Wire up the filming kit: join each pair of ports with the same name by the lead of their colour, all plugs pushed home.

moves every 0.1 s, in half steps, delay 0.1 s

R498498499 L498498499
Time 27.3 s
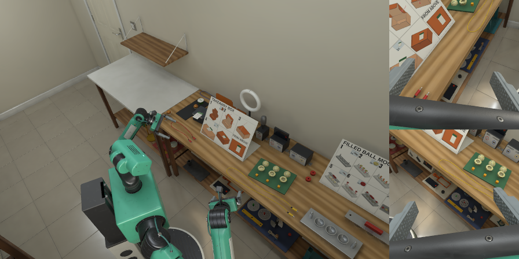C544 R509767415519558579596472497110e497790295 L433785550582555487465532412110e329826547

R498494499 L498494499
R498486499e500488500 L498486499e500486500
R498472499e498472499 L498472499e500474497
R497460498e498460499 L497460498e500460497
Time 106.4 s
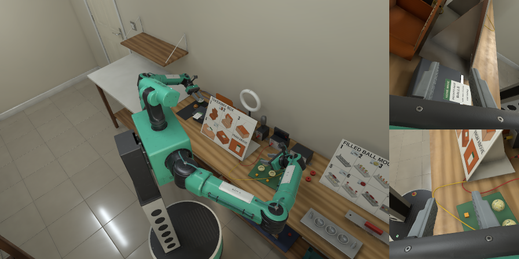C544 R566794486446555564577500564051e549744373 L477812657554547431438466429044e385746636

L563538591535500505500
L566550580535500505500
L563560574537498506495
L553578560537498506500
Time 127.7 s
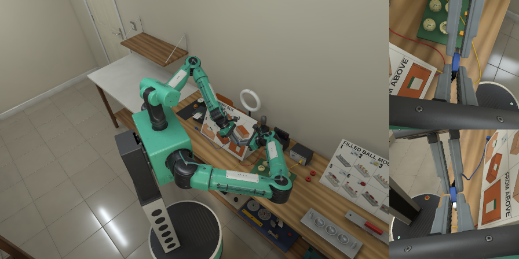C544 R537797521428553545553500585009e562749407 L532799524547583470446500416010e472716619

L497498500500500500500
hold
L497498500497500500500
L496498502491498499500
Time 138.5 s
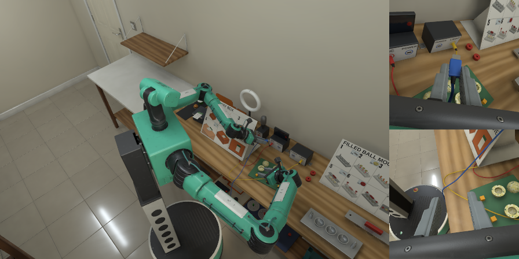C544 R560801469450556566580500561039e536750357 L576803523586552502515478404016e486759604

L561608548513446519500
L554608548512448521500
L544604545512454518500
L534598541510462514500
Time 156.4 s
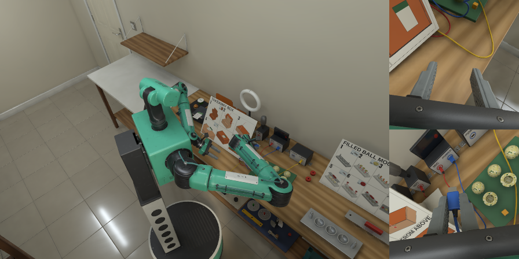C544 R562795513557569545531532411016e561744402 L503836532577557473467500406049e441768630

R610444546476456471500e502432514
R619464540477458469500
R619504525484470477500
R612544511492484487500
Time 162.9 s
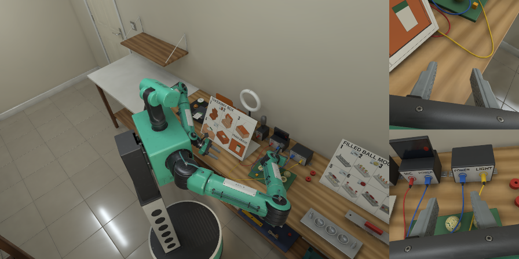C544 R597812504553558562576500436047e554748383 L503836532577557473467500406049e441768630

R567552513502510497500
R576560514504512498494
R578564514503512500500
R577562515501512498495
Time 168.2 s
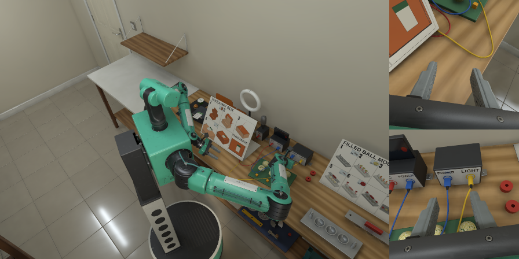C544 R606817501553559561576500435050e556747388 L503836532577557473467500406049e441769630

R460462487501490498500
R482482495
R496496499
hold
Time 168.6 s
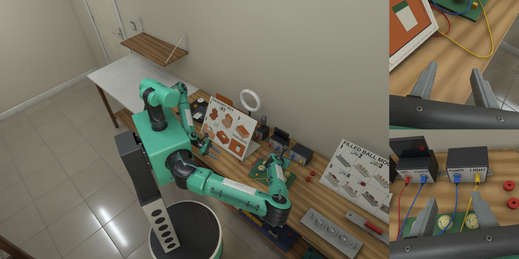C544 R600811499550557565579499439050e553742381 L503836532577557473467500406049e441768630

hold
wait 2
R496496499
hold
hold
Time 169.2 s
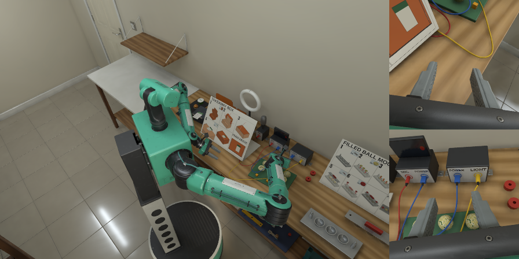C544 R600811499550558565579500439050e553742381 L503836532577557473467500406049e441769630

hold
hold
hold
hold
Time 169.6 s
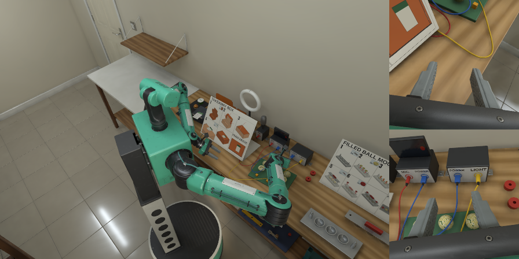C544 R600811499550558565579500439050e553742380 L503836532577557473467500406049e441769630

hold
hold
hold
hold
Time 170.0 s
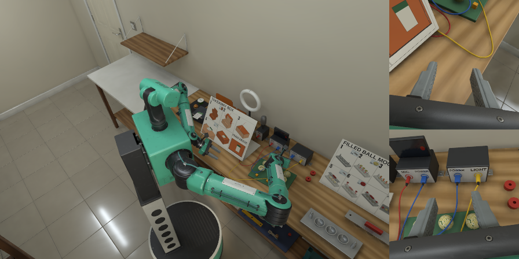C544 R600811499550558565579500439050e553742380 L503836532577557473467500406049e441769630

done
